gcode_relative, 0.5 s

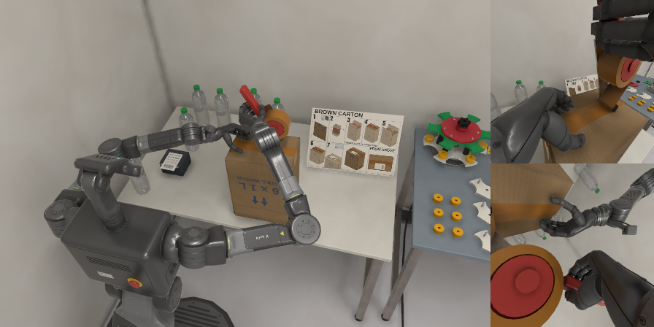R 571 -271 1308, 100 -1 3, 2 93 -37, 17, tips 10 27 124, 21 57 124, 3 60 125, -13 61 122, -28 62 110. L 556 -213 1139, -1 -73 -69, -96 21 -21, 58, tips 16 -10 124, 21 -83 125, 4 -83 125, -12 -84 122, -28 -86 109. Base. Camera -513 -607 2228, 64 24 -73, 27 -96 -7

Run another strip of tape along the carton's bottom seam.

T1 G91 G1 X-0.7 Y2.2 Z0.0 A0.0 B0.0 C0.0 S1.6
T1 M100 (thumb) 3.5 0.6 -0.2
T1 M100 (index) -0.5 1.1 0.5
T2 G91 G1 X-0.7 Y3.0 Z1.9 A0.0 B0.0 C0.0 S58.1
